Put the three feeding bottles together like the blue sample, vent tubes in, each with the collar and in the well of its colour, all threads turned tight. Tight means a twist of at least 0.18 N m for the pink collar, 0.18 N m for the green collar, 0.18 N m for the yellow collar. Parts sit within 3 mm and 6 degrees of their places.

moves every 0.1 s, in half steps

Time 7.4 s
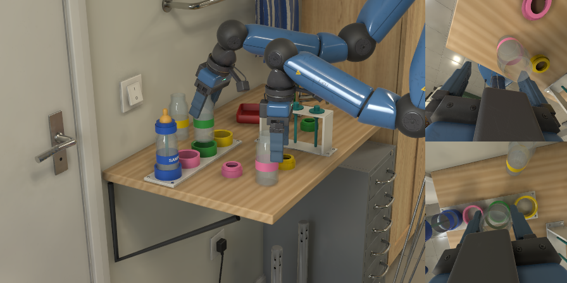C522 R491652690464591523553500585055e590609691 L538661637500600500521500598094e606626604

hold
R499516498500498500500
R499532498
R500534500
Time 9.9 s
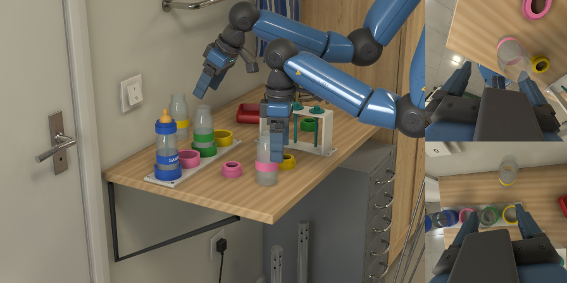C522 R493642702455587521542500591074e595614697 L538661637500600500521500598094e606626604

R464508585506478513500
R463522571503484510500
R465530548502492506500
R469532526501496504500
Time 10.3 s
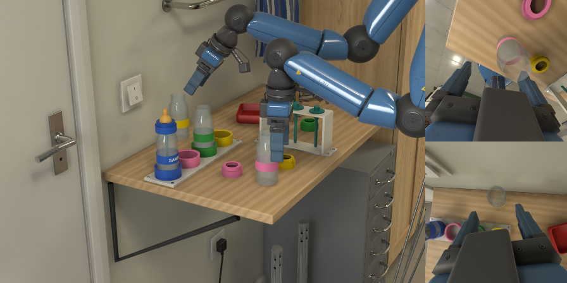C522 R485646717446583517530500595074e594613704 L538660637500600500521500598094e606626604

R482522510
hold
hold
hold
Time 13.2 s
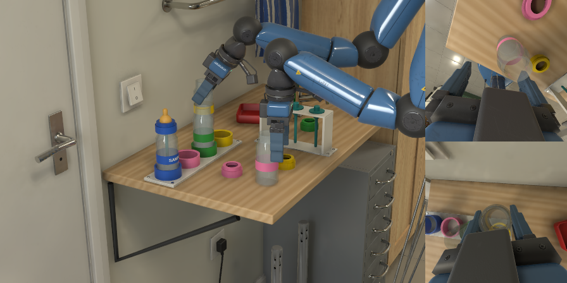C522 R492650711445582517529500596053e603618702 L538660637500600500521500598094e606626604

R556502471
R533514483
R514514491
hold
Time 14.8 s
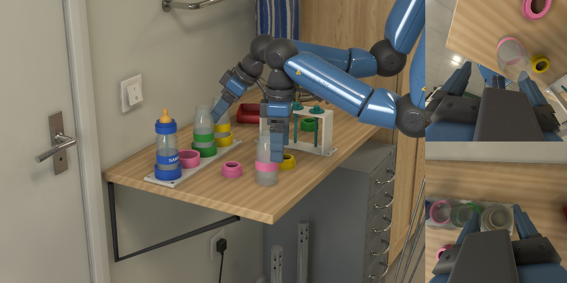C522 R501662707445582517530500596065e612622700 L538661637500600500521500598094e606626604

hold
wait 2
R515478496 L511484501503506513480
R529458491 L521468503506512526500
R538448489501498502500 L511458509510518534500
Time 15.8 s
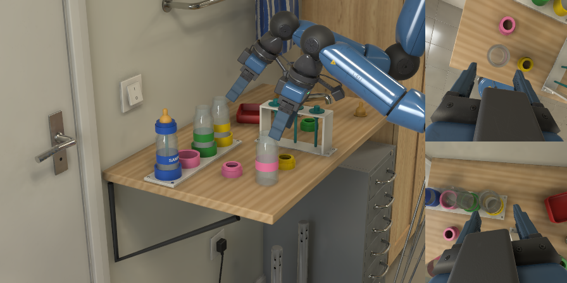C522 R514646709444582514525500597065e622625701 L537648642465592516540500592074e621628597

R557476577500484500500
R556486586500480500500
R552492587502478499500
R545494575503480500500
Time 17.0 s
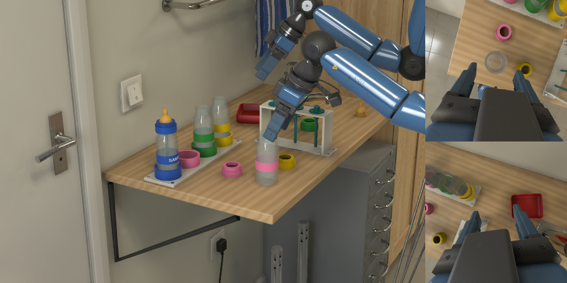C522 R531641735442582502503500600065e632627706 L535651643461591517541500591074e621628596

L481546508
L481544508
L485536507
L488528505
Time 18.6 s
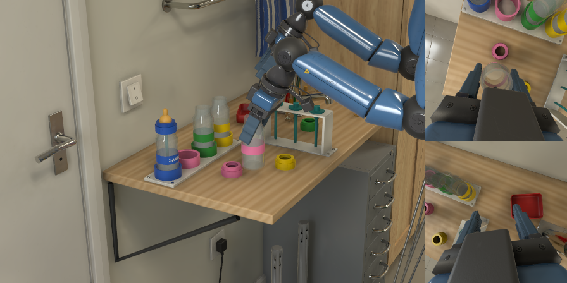C522 R531641735442582502503500600065e632627706 L518654651462591519544500590055e607627604

L406472550500508500500
L406482550500508500500
L407484552500508500500
L407484552500508500500
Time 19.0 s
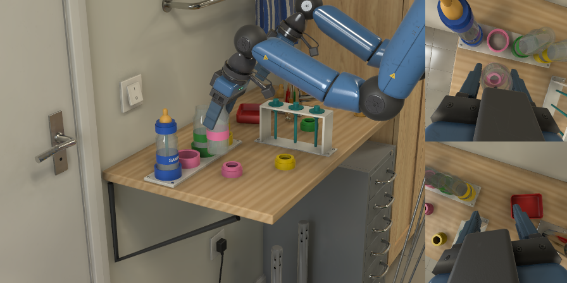C522 R531642735442582502503500600065e632627706 L497649663464591521549500587055e587619615

L413490549501506502500
L425500542501504502500
L449516527
L472526516501502502500
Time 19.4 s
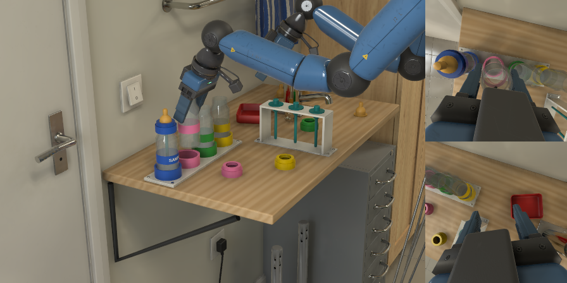C522 R531642735442582502503500600065e632627706 L481650672465591522552500585055e572609622

L490520506
hold
L503500500500500500500
L503500500
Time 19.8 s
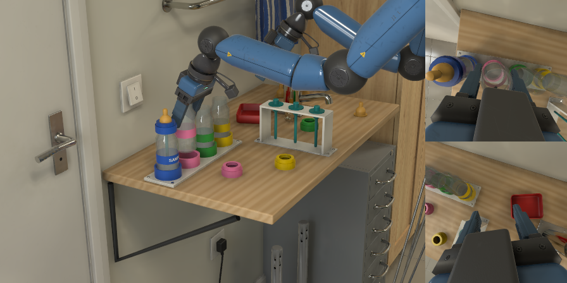C522 R531641735442582502503500600065e632627706 L480652672464591523553500585055e571608623

L500502500
L500516500
L502530499
L503534500
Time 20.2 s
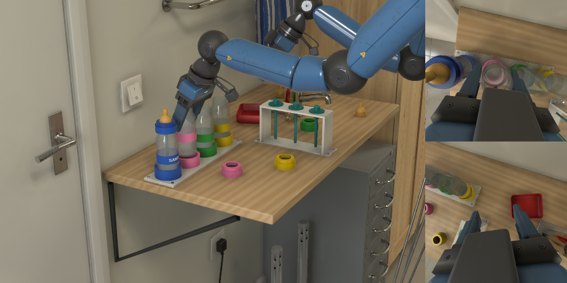C522 R531642735442582502503500600065e632627706 L480656672464591522553500585055e571608622

L502530499
L500524500
L500520500500500500510
L501510502
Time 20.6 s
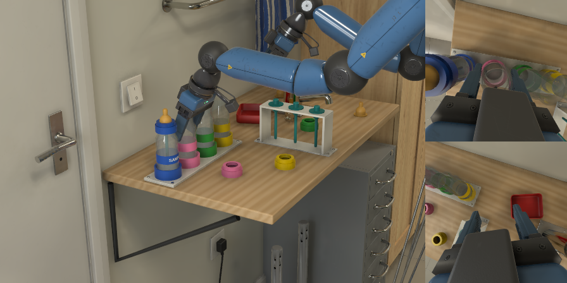C522 R531642735442582502503500600065e632627706 L480662672464591522553500585055e572608622

hold
L502500499
hold
hold
hold
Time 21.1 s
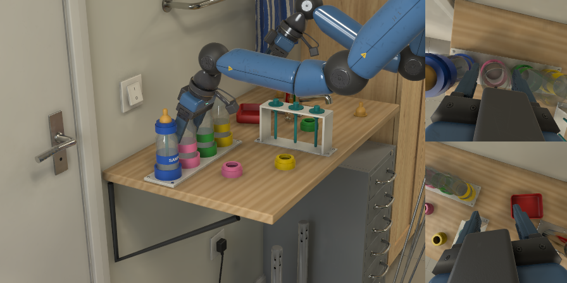C522 R531642735442582502503500600065e632627706 L480662672464591522553500585065e572608622

L509478495
L518456490
L522446486
L525442487500502500473
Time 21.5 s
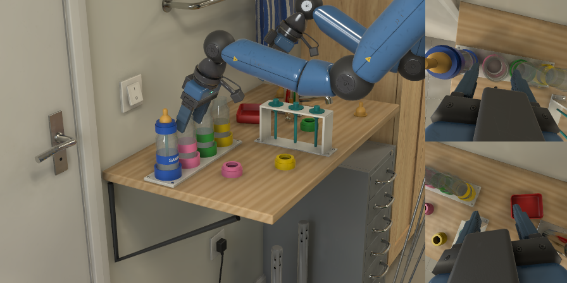C522 R531642735442582502503500600065e632627706 L484653670464591523553500585065e575611621

L542444491500508500500
L560446497501512502500
L579458507501514502500
L594468515501516502500
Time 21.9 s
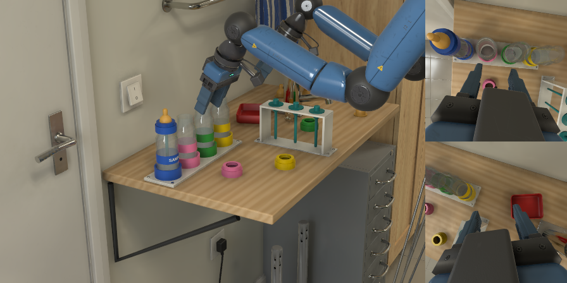C522 R531642735443582502503500600065e632627706 L498642670465590527561500579046e582616618

L600478520501518502500
L603486523501520502500
L601492524501520502500
L601494524503520503500
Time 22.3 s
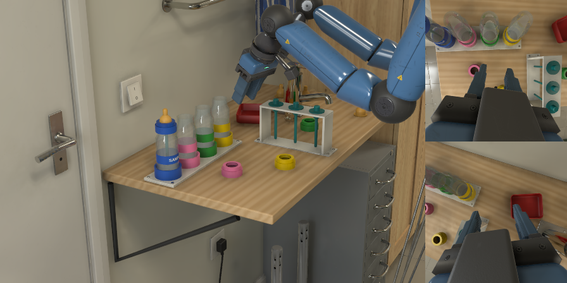C522 R531642735442582502503500600065e632627706 L521639675468589532571501570038e596622615

L603494526504520502500
L603494526503520500500
L601494524501518502500
L601494524501516502500
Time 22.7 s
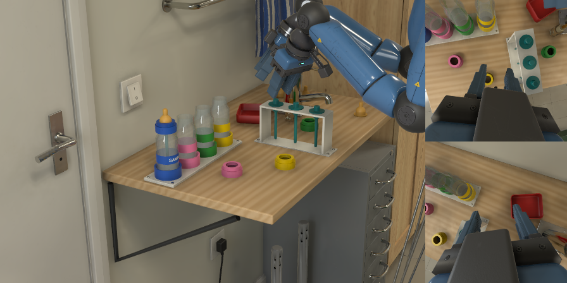C522 R531642735442582502503500600065e632627706 L543638680471588538581501559038e608626610

L601496524502514499500
L598498527502514499500
L590504529503514500500
L577512529503512500500
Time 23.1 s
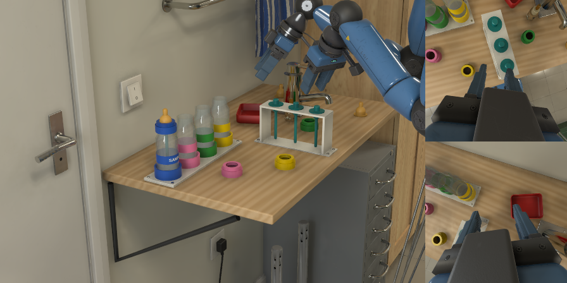C522 R531642735442582502503500600065e632627706 L564638686475587542586501551038e616628605

L552522527503510500500
L525526523502508499500
L509518514
hold
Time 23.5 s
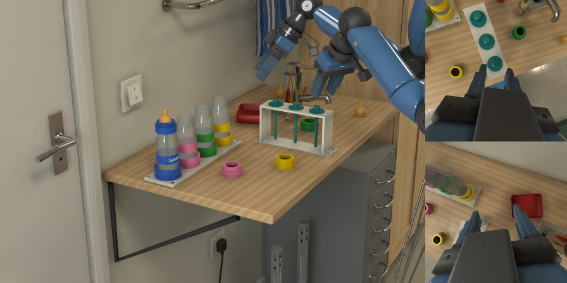C522 R531642735442582502503500600065e632627706 L569642690477587544588500547038e618628603

hold
hold
L494516508
L489534517
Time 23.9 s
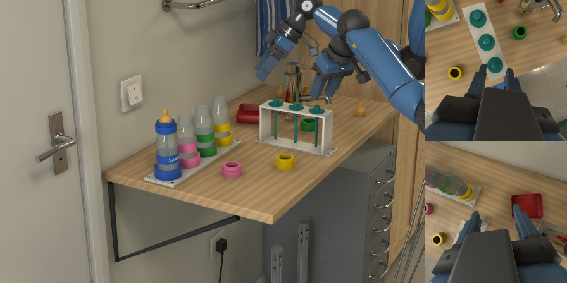C522 R531641735442582502503500600065e632627706 L568645692477587544588500547038e618628603

L490538519
L491532518
L493526514
L495520509501500502476
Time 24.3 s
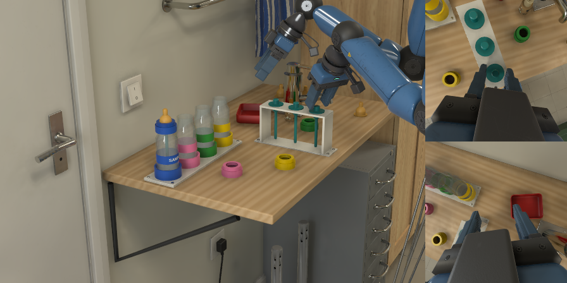C522 R531642735442582502503500600065e632627706 L566651695477587544588500547038e617628604

L497512505
hold
hold
hold
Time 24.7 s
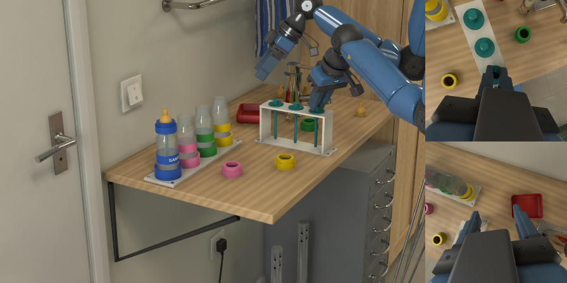C522 R531641735442582502503500600065e632627706 L566653696476586544588500547015e617628604

hold
L500472500
L500442500
L500424500
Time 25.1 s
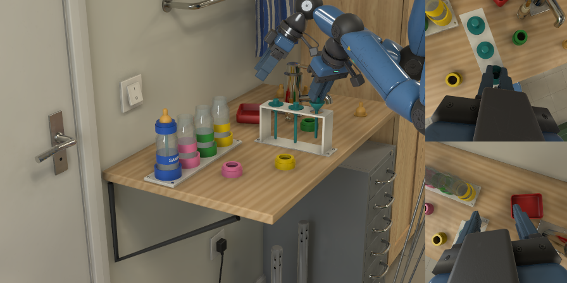C522 R531642735442582502503500600065e632627706 L566644696476586544588500547015e616627606

L501416502
L501418502
L497426500
L486446496500496500500
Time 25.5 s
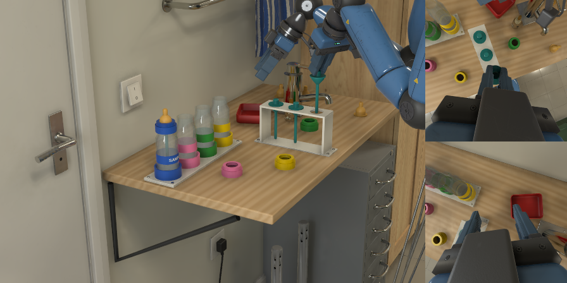C522 R531642735442582502503500600065e632627706 L566627696476586544588500547015e612626614

L469468492500492500500
L442478484500490500500
L414480475499488498500
L399480473500484500500
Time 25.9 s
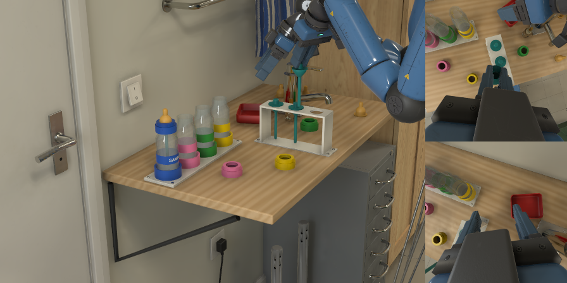C522 R531641735442582502503500600065e632627706 L551622692473587542584500555015e605624619

L395482471498484501500
L395482471498482501500
L395482471500480500500
L396482470501480502500
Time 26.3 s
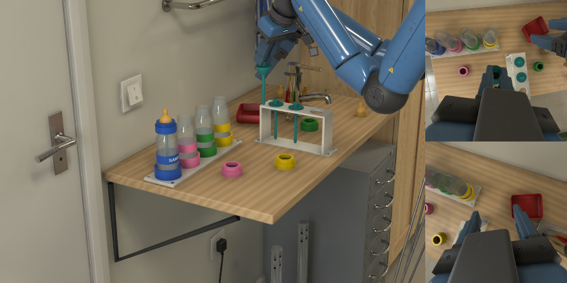C522 R531642735442582502503500600065e632627706 L527618685468587538575500566015e594620622

L396480470501478502500
L395480471500478500500
L396482472498480501500
L395484471498482501500
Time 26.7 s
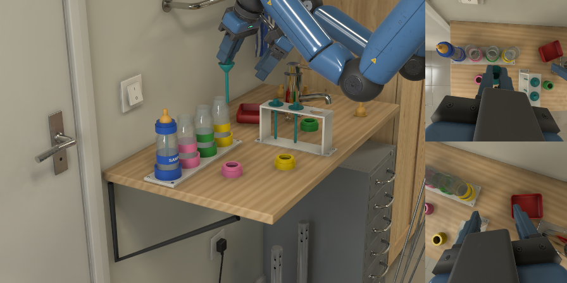C522 R531642735442582502503500600065e632627706 L504614679462587532564500577015e581613625

L396486472500484500500
L402494473501484502500
L413506477500486503500
L439520483498490501500
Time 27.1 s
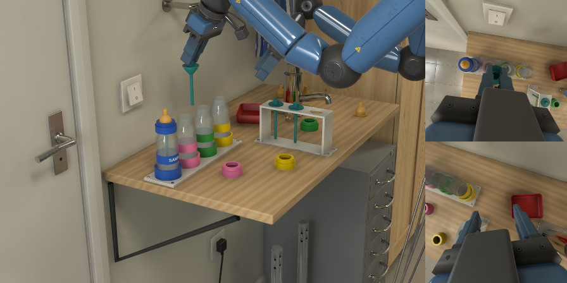C522 R531642735442582502503500600065e632627706 L483614673459587527555500583015e569605625

L465528490500492500500
L487520497
hold
hold
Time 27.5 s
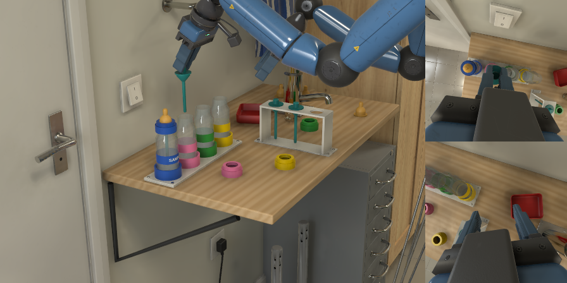C522 R531642735442582502503500600065e632627706 L480618672458587526553500585015e567604624

hold
hold
L500524500
L500548500501500502500
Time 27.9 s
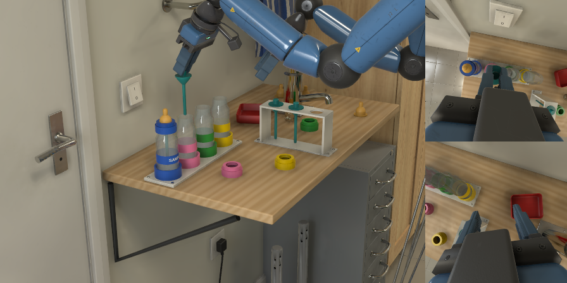C522 R531642735442582502503500600065e632627706 L480622672458587527553500585015e568605624

L502560499
L502562499
L502564499
L500562500
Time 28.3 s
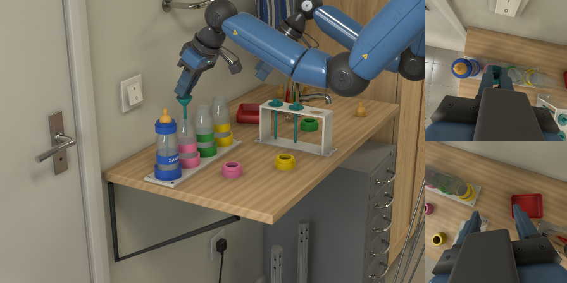C522 R531641735442582502503500600065e632627706 L480636672458587527553500585015e572609622

L500554500
L500544500
L502532499
L503524500500500500514
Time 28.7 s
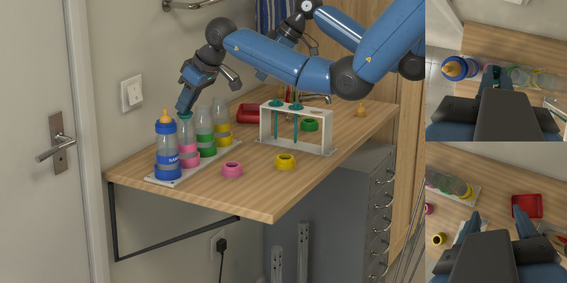C522 R531642735442582502503500600065e632627706 L480645672458586527553500585015e575611621

hold
L500502500
hold
hold
hold
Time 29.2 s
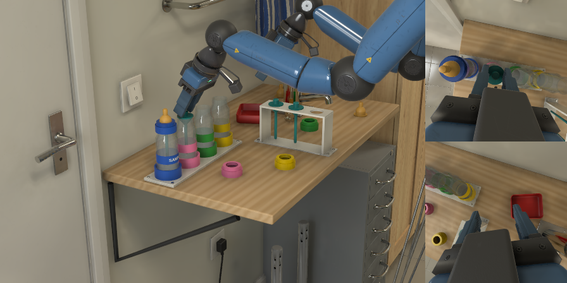C522 R531642735442582502503500600065e632627706 L480646672458586527553500585029e575611620

L503484500
L510468502500502500509
L532470510498508501500
L558480516500514500500
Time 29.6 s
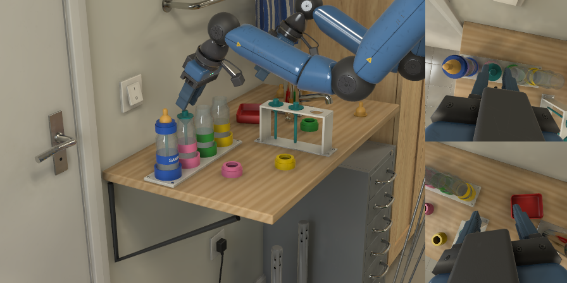C522 R531642735442582502503500600065e632627706 L483641673458586528555500583029e576612621

L582484523500518500500
L597484528500520500500
L605488532500522500500
L607492531499522498500
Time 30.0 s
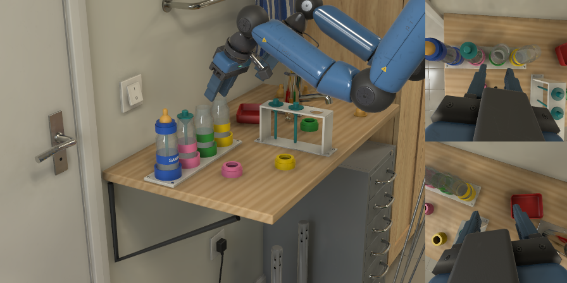C522 R531642735442582502503500600065e632627706 L504638679462586534567501574038e587618619

L607494531499522498500
L605496532502524499500
L604496530502522499500
L605496529500518500500
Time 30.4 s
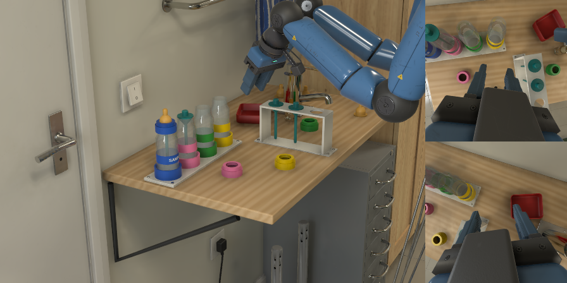C522 R531642735442582502503500600065e632627706 L527636686469586540579500562038e599623616

L607498531499516498500
L604500533499516498500
L593508537500516500500
L581516537502514499500
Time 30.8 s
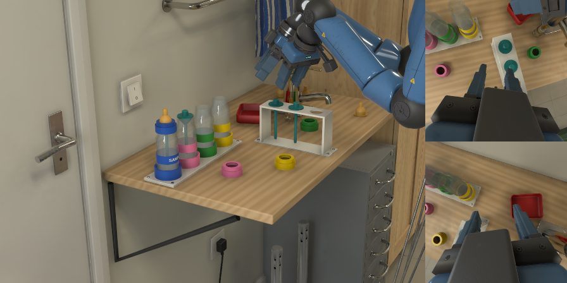C522 R531641735442582502503500600065e632627706 L549637693473586542586501552038e608625614

L550524531502510499500
L523530525502508499500
L509520514
L501506504
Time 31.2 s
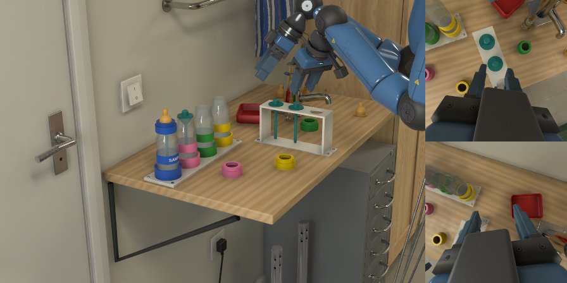C522 R531642735442582502503500600065e632627706 L557642698476586545588500547038e611626612

hold
hold
hold
hold
L495518509
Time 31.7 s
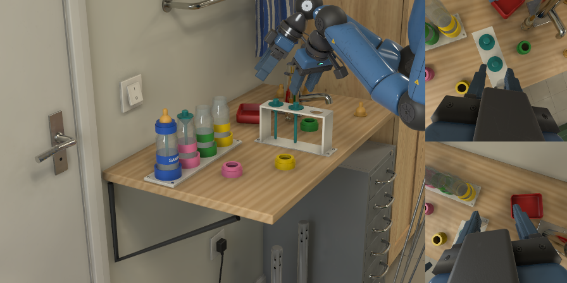C522 R531641735442582502503500600065e632627706 L556642698476586545588500547038e611626613

L490536516
L490538519
L491532518
L493526514498500501500
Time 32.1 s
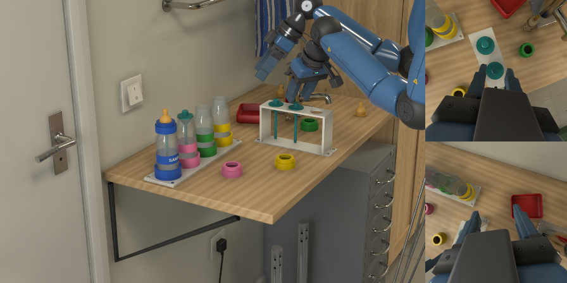C522 R531642735442582502503500600065e632627706 L554650702477586545588500547038e610626614

L495520509498500501475
L498512504
L500504503
hold
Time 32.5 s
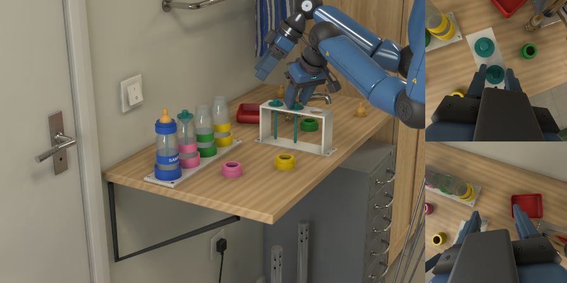C522 R531642735442582502503500600065e632627706 L554653704476587544588501547036e610626614

hold
hold
hold
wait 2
L500472500
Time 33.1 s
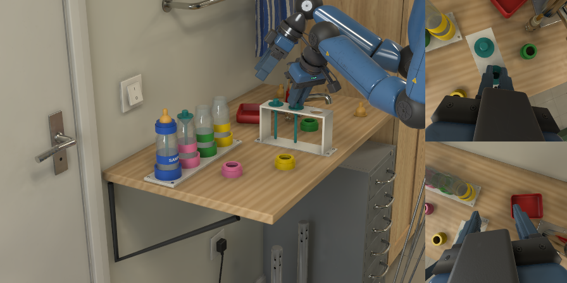C522 R531642735442582502503500600065e632627706 L554653704476587544588501547015e610626614

L500442500
L500422500
L500416500
L500416500
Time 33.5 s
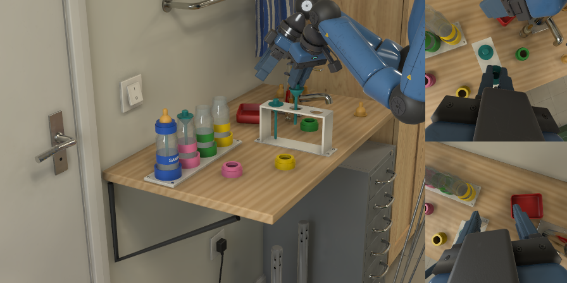C522 R531642735442582502503500600065e632627706 L554637704476586544588501547015e607624619

L497424500
L487446497500496500500
L471466493500490500500
L439474486499486498500
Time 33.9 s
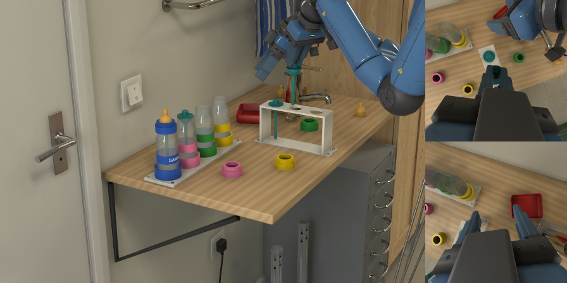C522 R531642735442582502503500600065e632627706 L550625703474586543587501550015e602621625

L414474481499482498500
L400474477500478500500
L394474477501474502500
L393474475501470502500
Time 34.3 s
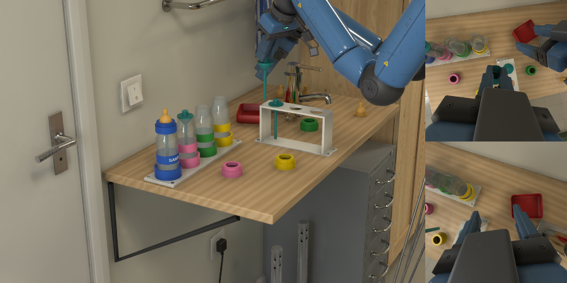C522 R531642735442582502503500600065e632627706 L529619698468587539577500563015e591616629

L393474475500468500500
L396476475500472500500
L397480477500476500500
L401490479498480501500
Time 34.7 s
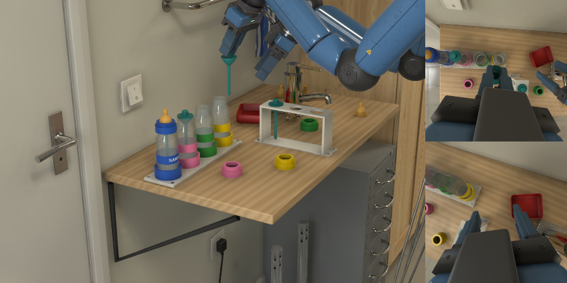C522 R531641735442582502503500600065e632627706 L506614693461587531562500578015e579608632

L412500480500482503500
L440516485501486502500
L469526492501492502500
L489520496
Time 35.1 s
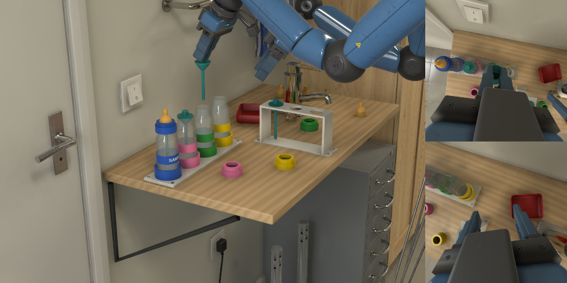C522 R531642735443582502503500600065e632627706 L491617690458587527554500584015e573605632

L499506498500498500500
hold
hold
L501524502
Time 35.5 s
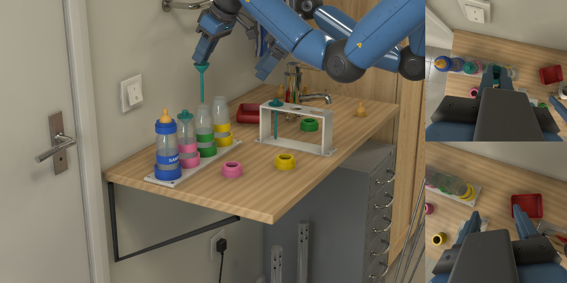C522 R531642735442582502503500600065e632627706 L491618690458587526553500585015e573605632

L500548500
L500560500
L500562500
L503566500
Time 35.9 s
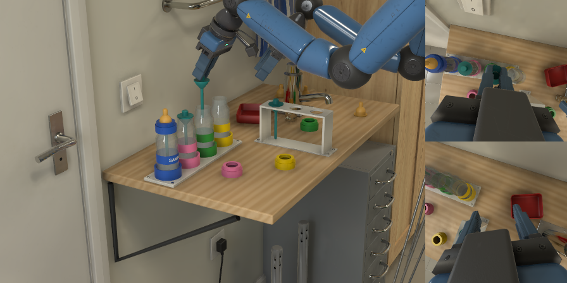C522 R531642735442582502503500600065e632627706 L491630690458587526553500585015e576608630

L500562500
L500554500
L500542500
L502534499
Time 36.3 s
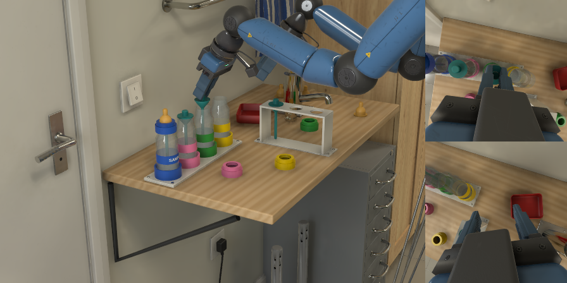C522 R531642735442582502503500600065e632627706 L491642690458587526553500585015e578610628

L502524499500500500514
L502512499
hold
hold
